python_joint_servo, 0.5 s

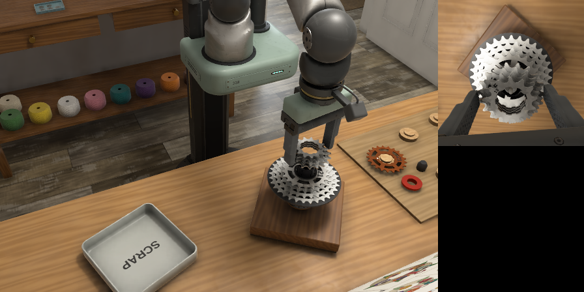R joints 14 38 5 69 -3 73 -16, 645 -123 177, 0 0 -100, 10 -99 0, 77. Torso joints 453. Base. Camera 1123 -512 711, -68 30 -66, 41 91 0
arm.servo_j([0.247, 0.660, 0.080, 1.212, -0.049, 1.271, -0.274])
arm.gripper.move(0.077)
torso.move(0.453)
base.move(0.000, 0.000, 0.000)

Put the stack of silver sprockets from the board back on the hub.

arm.servo_j([0.247, 0.672, 0.079, 1.242, -0.050, 1.229, -0.273])
arm.gripper.move(0.067)
